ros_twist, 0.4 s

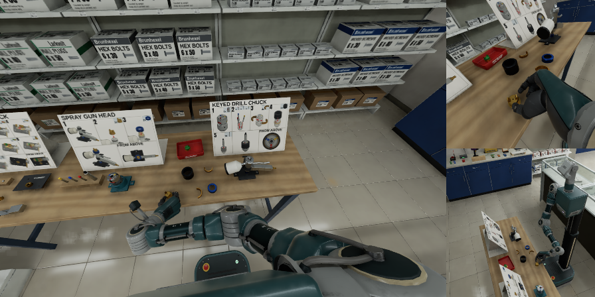R 410 203 25, 68 26 -68, 35 -93 -1, 15, tips 16 25 124, 16 67 125, 6 43 73, -10 40 65, -21 39 59. Base. Head -8 52. Camera 127 -10 711, 61 -9 -79, -14 -99 0

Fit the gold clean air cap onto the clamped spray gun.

twist: {linear: {x: 0.005, y: 0.001, z: -0.002}, angular: {x: 0.00, y: 0.00, z: 0.33}}
gripper: {position: 0.028}
thumb: {thumb_x: 0.000, thumb_y: -0.007, thumb_z: -0.001}
index: {index_x: -0.001, index_y: 0.005, index_z: 0.000}
middle: {middle_x: -0.001, middle_y: 0.000, middle_z: 0.003}
ring: {ring_x: 0.000, ring_y: 0.000, ring_z: 0.000}
little: {little_x: 0.000, little_y: 0.000, little_z: 0.000}
cmd_vel: {linear: {x: 0.000, y: 0.000}, angular: {z: 0.000}}
head: {pan: 0.00, tilt: 0.00}
